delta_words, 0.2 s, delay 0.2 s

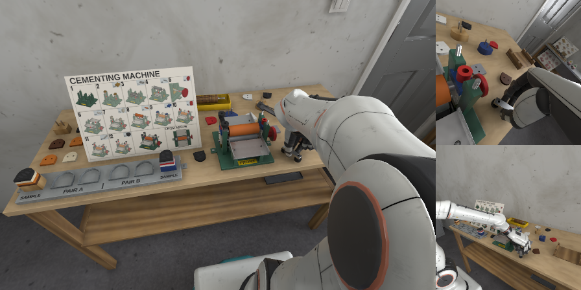R 276 557 513, -1 100 0, 76 0 65, 13, tips 22 49 176, 34 84 178, 9 84 178, -14 57 90, -30 56 81. Base. Head -10 46. Camera 588, 0 72 70, 100 0 0

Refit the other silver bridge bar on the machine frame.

R left 3 up 75 away 2 cw 1 close 13t501514496i499492498m500492497r500501493l500502494 B500500500 E501500
